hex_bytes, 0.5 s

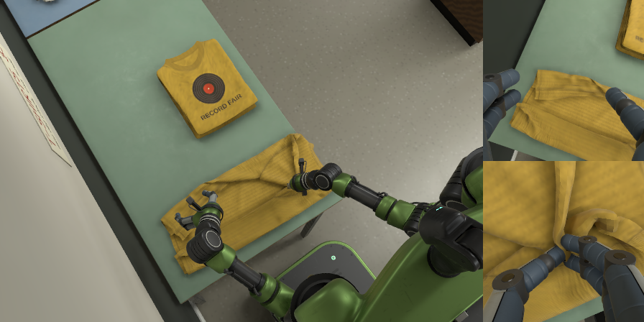R 189 1872 483, -2 99 17, 99 0 14, 0, tips 0 -4 146, 12 6 147, -12 6 148. L -166 1563 339, -45 79 42, 69 0 72, 89, tips 0 54 146, 12 -52 147, -12 -52 147. Base. Camera 2715, -1 96 29, 100 1 0

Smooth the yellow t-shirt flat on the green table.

800802808800800800BF18005CA8A18009C58648009D586E8008008008008008004B8800800800800800800800800800800800800
